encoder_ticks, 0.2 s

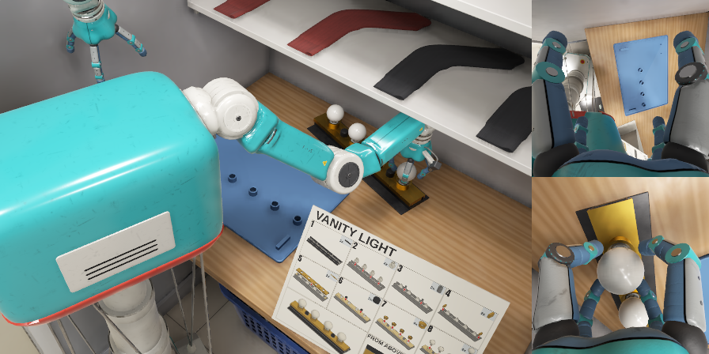R joints -18 40 79 64 25 -101 -117, -35 -788 94, 0 0 -100, 81 58 0, 54, tips 0 -33 123, 34 0 123, 0 34 123, -34 0 123. L joints 153 20 -95 94 133 -59 -117, 272 -140 510, 32 -19 -93, 78 -50 37, 126, tips 0 73 123, 73 0 123, 0 -73 123, -73 0 123. Torso joints 608. Base. Camera -698 70 1157, 58 -36 -73, -51 -86 2
1840,2508,2942,2777,2336,898,718,54,0,-33,123,34,0,123,0,34,123,-34,0,123,3792,2278,971,3123,3561,1380,717,126,0,73,123,73,0,123,0,-73,123,-73,0,123,608,0,0,2048

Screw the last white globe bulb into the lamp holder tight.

1845,2509,2941,2777,2332,895,729,45,0,-28,123,29,0,123,0,30,123,-29,0,123,3792,2278,971,3122,3561,1380,717,126,0,73,123,73,0,123,0,-73,123,-73,0,123,608,0,0,2048
